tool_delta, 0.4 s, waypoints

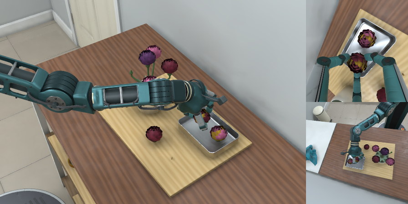R 117 828 787, 31 92 22, -75 38 -54, 42, tips 0 -30 152, 25 15 152, -25 15 152. Base. Camera 915, -3 70 72, 100 4 0

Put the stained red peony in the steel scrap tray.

R500510525500500500485t500518493i478487489m522486489 B500500500
